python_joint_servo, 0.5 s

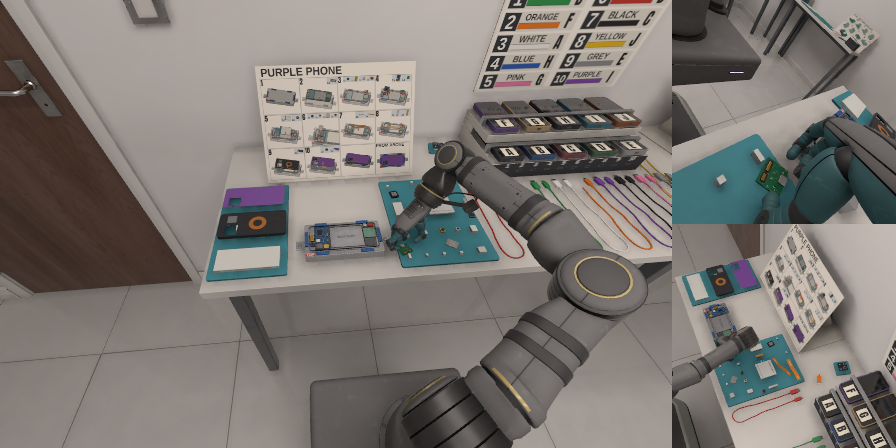R joints -114 -68 -94 88 -31 93 -86, 421 -45 14, -13 -6 -99, -32 95 -1, 25, tips 14 13 90, 13 65 91, 6 36 63. Torso joints 385. Base. Head -5 48. Camera 18 151 556, 67 -6 -74, -9 -100 0
arm.servo_j([-1.982, -1.185, -1.643, 1.536, -0.543, 1.625, -1.500])
arm.gripper.move(0.025)
arm.move_thumb(0.014, 0.013, 0.090)
arm.move_index(0.013, 0.065, 0.091)
arm.move_middle(0.006, 0.036, 0.063)
torso.move(0.385)
base.move(0.000, 0.000, 0.000)
head.move(-0.086, 0.838)

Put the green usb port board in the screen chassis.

arm.servo_j([-1.970, -1.199, -1.658, 1.558, -0.558, 1.604, -1.510])
arm.gripper.move(0.026)
head.move(-0.088, 0.837)
